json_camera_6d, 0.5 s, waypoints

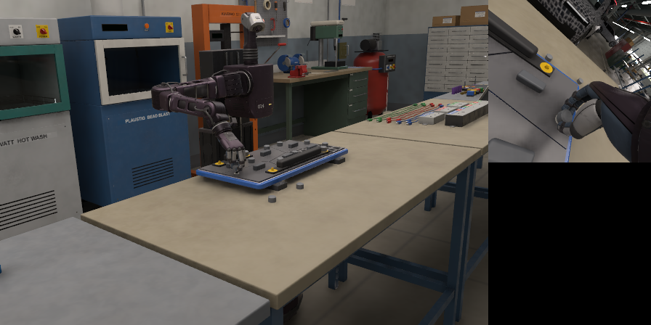R -25 14 1502, 3 96 26, 63 19 -75, 18, tips 13 21 104, 21 51 106, 6 52 105, -8 34 52, -18 33 47. Base. Camera 468, -3 -96 -26
{"arm": {"position": [-0.025, 0.014, 1.502], "rotation": [0.774, -0.188, 0.605, 0.632, 0.186, -0.752], "gripper": 0.018, "thumb": [0.013, 0.021, 0.104], "index": [0.021, 0.051, 0.106], "middle": [0.006, 0.052, 0.105], "ring": [-0.008, 0.034, 0.052], "little": [-0.018, 0.033, 0.047]}, "base": [0.000, 0.000, 0.000]}

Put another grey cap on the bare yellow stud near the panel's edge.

{"arm": {"position": [-0.024, 0.022, 1.505], "rotation": [0.774, -0.188, 0.605, 0.632, 0.185, -0.752], "gripper": 0.003, "thumb": [0.015, 0.026, 0.103], "index": [0.020, 0.047, 0.105], "middle": [0.005, 0.050, 0.105], "ring": [-0.008, 0.035, 0.051], "little": [-0.018, 0.034, 0.047]}, "base": [0.000, 0.000, 0.000]}
